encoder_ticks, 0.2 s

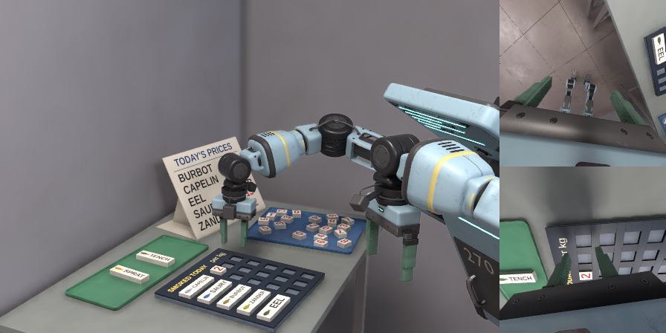R joints -31 122 44 75 111 -76 -43, 548 -507 75, 1 0 -100, -78 63 -1, 46. L joints 145 23 -89 101 -63 96 -100, 428 62 249, 0 0 -100, 0 -100 0, 110. Torso joints 392. Base. Camera 1025 957 741, -32 -90 -28, -94 33 0
1695,3437,2546,2904,3309,1185,1561,46,3700,2314,1036,3203,1332,3144,910,110,392,0,0,2048

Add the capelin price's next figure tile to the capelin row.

1762,3331,2520,2965,3253,1156,1467,46,3700,2313,1036,3203,1332,3144,910,110,392,0,0,2048
